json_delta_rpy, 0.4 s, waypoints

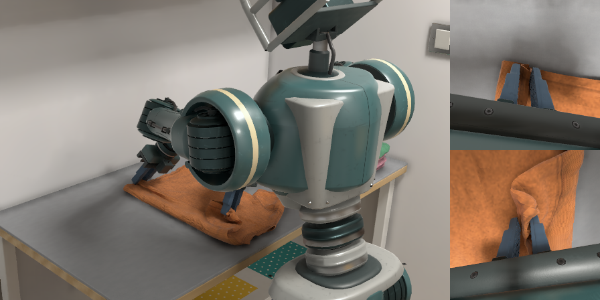R 341 -64 813, 0 34 -94, -13 93 33, 16. L 634 19 811, 49 36 -80, 15 -93 -33, 16. Base. Camera -732 873 1545, 71 -60 -37, -64 -77 4

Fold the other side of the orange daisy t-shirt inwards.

{"right": {"position": {"x": 3.3, "y": -22.1, "z": -1.6}, "rotation": {"roll": -18.7, "pitch": -2.6, "yaw": 0.5}, "grip": 0.36}, "left": {"position": {"x": 2.0, "y": -18.5, "z": -2.8}, "rotation": {"roll": -19.2, "pitch": -2.3, "yaw": 0.4}, "grip": 0.33}}
